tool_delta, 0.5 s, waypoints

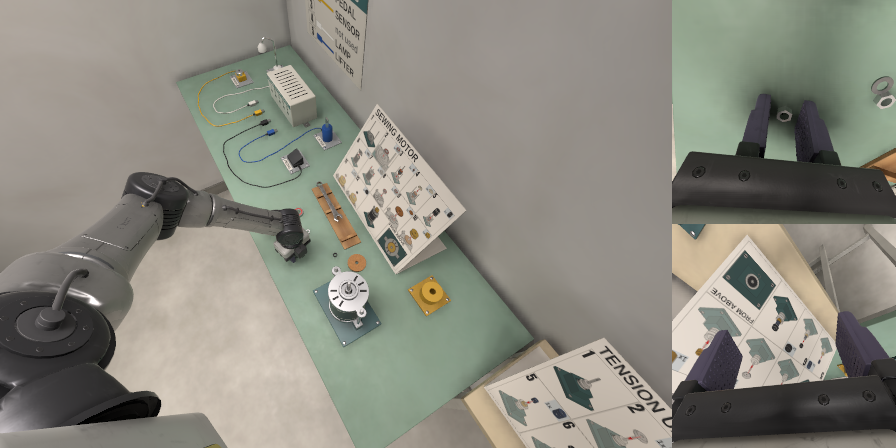R 479 624 -311, 12 98 13, -99 13 -2, 94. L -127 898 394, -1 100 0, 71 0 70, 27. Base. Head 45 61. Camera 1732, 0 88 48, 100 0 0

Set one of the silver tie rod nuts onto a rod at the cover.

L499501500500500500473 B500500500
